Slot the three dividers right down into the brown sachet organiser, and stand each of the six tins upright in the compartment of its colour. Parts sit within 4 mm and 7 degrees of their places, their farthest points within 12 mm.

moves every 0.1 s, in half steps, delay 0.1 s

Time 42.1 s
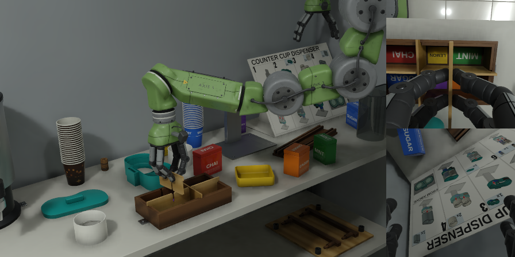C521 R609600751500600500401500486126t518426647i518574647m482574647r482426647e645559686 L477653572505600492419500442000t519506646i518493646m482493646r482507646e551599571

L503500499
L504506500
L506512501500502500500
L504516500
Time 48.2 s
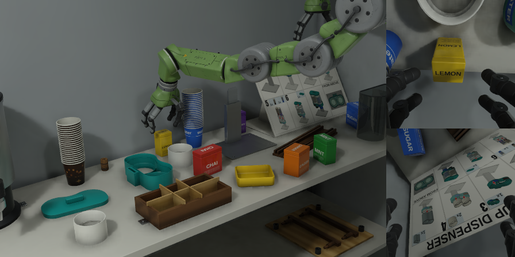C521 R609600751500600500401500486126t518426647i518574647m482574647r482426647e645559686 L466654671479594528419500441070t519543647i518457647m482457646r482544646e542588608

L504536500t500495500i500505500m500505500r500495500
L504528498t500495500i500505500m500505500r500495500
L504514498t500495500i500505500m500505500r500495500
L504504498t500495500i500505500m500505500r500495500
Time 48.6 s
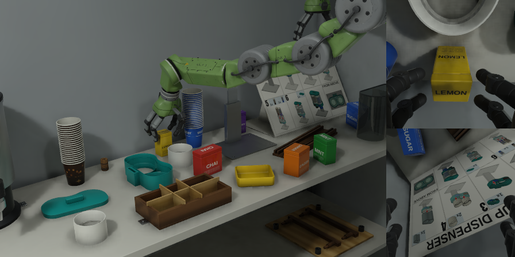C521 R609600751500600500401500486126t518426647i518574647m482574647r482426647e645559686 L466662671479594528419500442058t519537647i518462647m482462646r482538646e541589608

Lt500495500i500505500m500505500r500495500
Lt500495500i500505500m500505500r500495500
Lt500495500i500505500m500505500r500495500
Lt500495500i500505500m500505500r500495500
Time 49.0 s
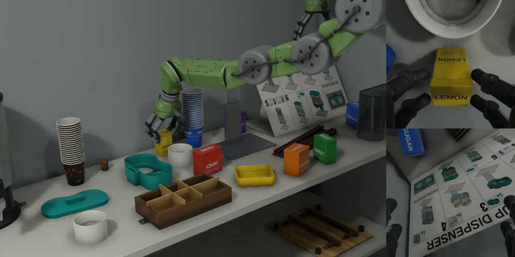C521 R609600751500600500401500486126t518426647i518574647m482574647r482426647e645559686 L466662671479594528419499442047t519531647i518468647m482468647r482532646e541589608

Lt500498500i500505500m500505500r500495500
Li500502500m500501500r500499500
Lt500490497i500515496m500514496r500486497
Lt500480493i500528490m500528490r500473490
L504496498t500473490i500537484m500536485r500464485
Li500536485
hold
